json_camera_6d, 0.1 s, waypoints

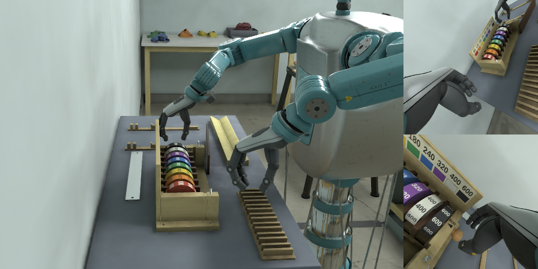R -88 6 1463, -3 94 34, -99 1 -10, 42, tips 15 18 125, 24 75 126, 6 75 125. L 105 100 910, -2 94 34, 91 16 -37, 24, tips 15 -27 124, 24 -66 125, 6 -67 126. Base. Camera 601, 3 -94 -34
{"right": {"position": [-0.088, 0.006, 1.463], "rotation": [0.100, 0.338, -0.936, -0.995, 0.006, -0.104], "gripper": 0.042, "thumb": [0.015, 0.018, 0.125], "index": [0.024, 0.075, 0.126], "middle": [0.006, 0.075, 0.125]}, "left": {"position": [0.105, 0.100, 0.910], "rotation": [0.406, -0.301, 0.863, 0.913, 0.158, -0.375], "gripper": 0.024, "thumb": [0.015, -0.027, 0.124], "index": [0.024, -0.066, 0.125], "middle": [0.006, -0.067, 0.126]}, "base": [0.000, 0.000, 0.000]}

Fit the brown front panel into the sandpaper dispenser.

{"right": {"position": [-0.088, -0.003, 1.460], "rotation": [0.103, 0.335, -0.937, -0.994, 0.010, -0.105], "gripper": 0.034, "thumb": [0.016, 0.025, 0.125], "index": [0.024, 0.069, 0.126], "middle": [0.006, 0.069, 0.125]}, "left": {"position": [0.105, 0.100, 0.910], "rotation": [0.408, -0.301, 0.862, 0.913, 0.156, -0.377], "gripper": 0.024, "thumb": [0.015, -0.028, 0.124], "index": [0.024, -0.066, 0.125], "middle": [0.006, -0.067, 0.126]}, "base": [0.000, 0.001, 0.000]}
